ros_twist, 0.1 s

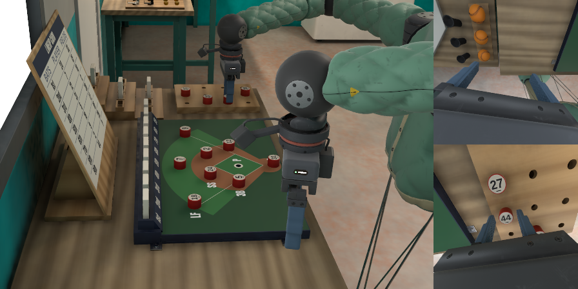R 612 -337 868, 0 0 -100, 24 -97 0, 46. L 419 591 1062, 0 0 -100, 0 -100 0, 110. Base. Camera 457 1313 1538, 10 -89 -45, -99 -13 4

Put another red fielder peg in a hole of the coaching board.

right_twist: {linear: {x: 0.002, y: -0.004, z: -0.024}, angular: {x: 0.00, y: 0.00, z: 0.00}}
right_gripper: {position: 0.046}
left_twist: {linear: {x: 0.000, y: 0.000, z: 0.000}, angular: {x: 0.00, y: 0.00, z: 0.00}}
left_gripper: {position: 0.110}
cmd_vel: {linear: {x: 0.000, y: 0.000}, angular: {z: 0.00}}
